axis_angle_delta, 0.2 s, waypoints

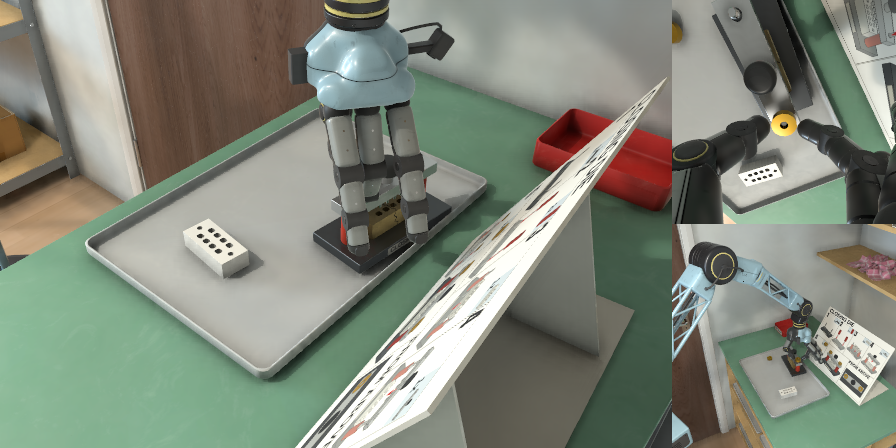R 795 -75 111, 0 0 -100, 58 -81 0, 28, tips 0 -27 176, 30 109 169, 0 24 178, -30 109 169. Camera 968 -665 538, -24 74 -63, 95 31 0

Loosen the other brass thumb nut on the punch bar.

position: 0.0 0.0 -0.4; rotation: -0.01 0.00 -1.00 24.3; gripper: 2.9; thumb: 0.0 -0.1 0.0; index: 0.0 1.3 -1.0; middle: 0.0 0.1 0.0; ring: 0.0 1.4 -1.0
